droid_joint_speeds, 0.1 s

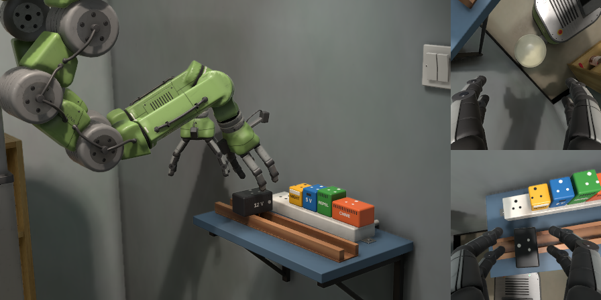R joints -4 -44 78 78 150 102 -116, 502 -163 116, 46 6 -88, -1 -100 -8, 75, tips 19 -45 146, 18 46 146, -18 45 146, -18 -46 147. L joints -9 9 21 89 105 165 77, 501 131 62, 0 0 -100, -80 60 0, 126, tips 18 74 147, 18 -74 147, -18 -74 147, -18 74 147. Torso joints 710. Base. Camera -418 -1612 614, 48 84 -25, 86 -50 -2

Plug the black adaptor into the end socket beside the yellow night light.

[-0.14, -0.19, -0.09, 0.19, -0.08, -0.22, 0.00, 0.40, 0.000, 0.000, 0.000, 0.000, 0.000, 0.000, 0.000, 0.000, 0.000, 0.000, 0.000, 0.000, 0.00, 0.00, 0.02, -0.01, -0.01, 0.01, -0.01, 0.00, 0.000, 0.000, 0.000, 0.000, 0.000, 0.000, 0.000, 0.000, 0.000, 0.000, 0.000, 0.000, -0.002, 0.000, 0.000, 0.00]
